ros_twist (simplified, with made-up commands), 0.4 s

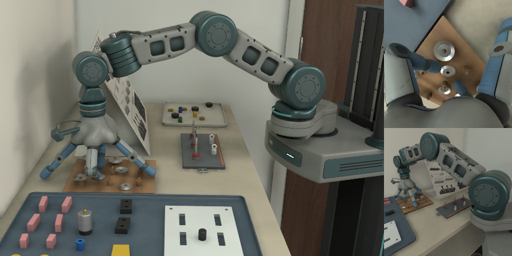R 688 91 10, -5 2 -100, -32 -95 0, 42, tips 0 -30 128, 124 0 138, 0 31 128, -124 0 139. Base. Camera 873 1170 504, -34 -89 -32, -94 34 4

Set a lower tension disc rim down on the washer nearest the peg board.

twist: {linear: {x: 0.000, y: -0.001, z: -0.023}, angular: {x: 0.00, y: 0.00, z: 0.00}}
gripper: {position: 0.043}
thumb: {thumb_x: 0.000, thumb_y: -0.003, thumb_z: 0.001}
index: {index_x: 0.000, index_y: 0.000, index_z: 0.000}
middle: {middle_x: 0.000, middle_y: 0.000, middle_z: 0.000}
ring: {ring_x: 0.000, ring_y: 0.000, ring_z: -0.002}
cmd_vel: {linear: {x: 0.000, y: 0.000}, angular: {z: 0.000}}
